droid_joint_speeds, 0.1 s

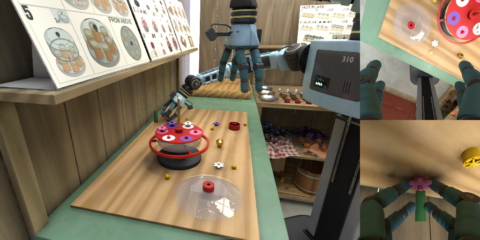R joints 55 72 -68 80 -102 34 96, 609 -473 37, 67 4 -74, -6 100 0, 27, tips 19 -21 131, 19 22 131, -19 14 129, -19 -14 129. L joints 124 16 -105 67 -59 98 -41, 517 77 316, 0 0 -100, 0 -100 0, 112, tips 19 66 131, 19 -66 131, -19 -66 131, -19 66 131. Torso joints 647. Base. Camera 795 584 427, -22 -91 -36, -97 24 -1

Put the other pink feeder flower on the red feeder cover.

[0.02, 0.02, 0.02, 0.03, 0.00, 0.05, 0.00, 0.90, 0.000, 0.000, 0.000, 0.000, 0.000, 0.000, 0.000, 0.000, 0.000, 0.000, 0.000, 0.000, 0.00, 0.00, 0.00, 0.00, 0.00, 0.00, 0.00, 0.00, 0.000, 0.000, 0.000, 0.000, 0.000, 0.000, 0.000, 0.000, 0.000, 0.000, 0.000, 0.000, 0.000, 0.000, 0.000, 0.00]
